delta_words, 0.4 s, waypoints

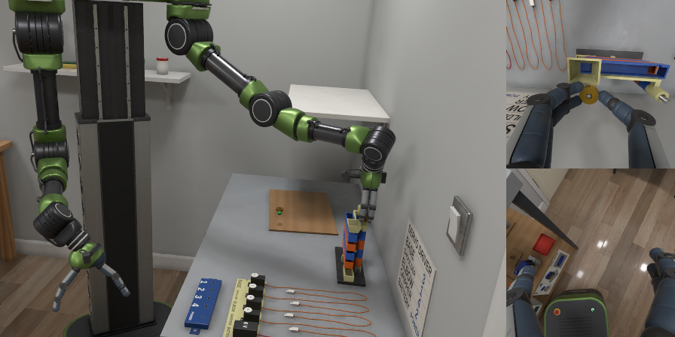R -381 747 1024, 21 87 -45, -90 0 -43, 126, tips 0 -88 137, 12 87 139, -12 87 139. L 358 553 1228, -2 100 -8, 17 8 98, 21, tips 0 19 146, 12 -18 147, -12 -19 147. Base. Camera 1556, 2 33 94, 100 -5 0

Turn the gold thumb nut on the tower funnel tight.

R right 0t500500500i500500500m500500499 L right 2 down 1 tipnear 1 cw 47 close 18t500483492i500514495m500515495 B500500500
